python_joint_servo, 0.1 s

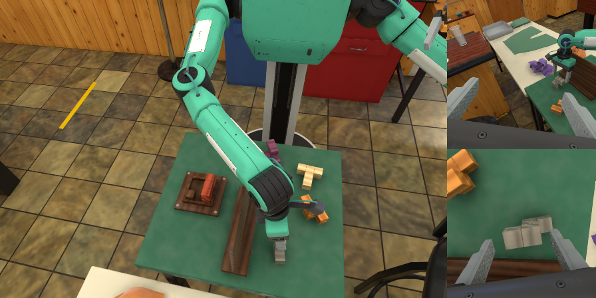R joints 82 0 -80 45 -95 86 -57, 745 46 996, -3 17 -98, 98 19 0, 74. L joints 46 53 20 138 -102 99 4, 447 346 1365, 87 -34 -34, -46 -81 -36, 110. Torso joints 694. Base. Camera 1068 16 1723, -60 -18 -78, -22 97 -6
right.servo_j([1.426, 0.009, -1.389, 0.791, -1.654, 1.494, -0.996])
right.gripper.move(0.074)
left.servo_j([0.800, 0.923, 0.341, 2.416, -1.773, 1.725, 0.063])
left.gripper.move(0.110)
torso.move(0.694)
base.move(0.000, 0.000, 0.000)

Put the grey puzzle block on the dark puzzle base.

right.servo_j([1.405, -0.005, -1.399, 0.770, -1.663, 1.468, -1.006])
left.servo_j([0.800, 0.923, 0.343, 2.417, -1.773, 1.725, 0.063])
